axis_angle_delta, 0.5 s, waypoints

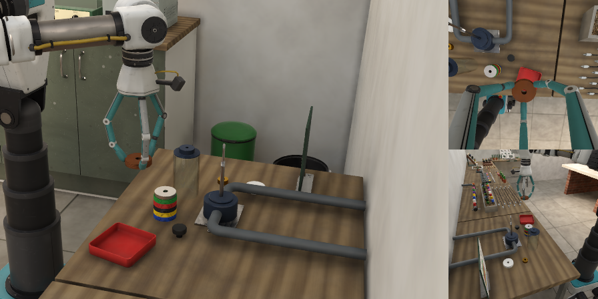R 471 -277 218, 0 0 -100, -40 -92 0, 48, tips 0 -29 199, 27 16 199, -27 17 199. Base. Camera 918 -1272 739, -23 88 -41, 96 28 5

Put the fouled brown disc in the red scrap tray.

position: -2.5 -3.4 -15.0; rotation: -0.04 0.22 -0.97 1.5; gripper: 3.4; thumb: 0.0 1.8 -0.4; index: -2.2 -1.3 -0.6; middle: 2.3 -1.4 -0.7
base: 0.0 0.0 0.0
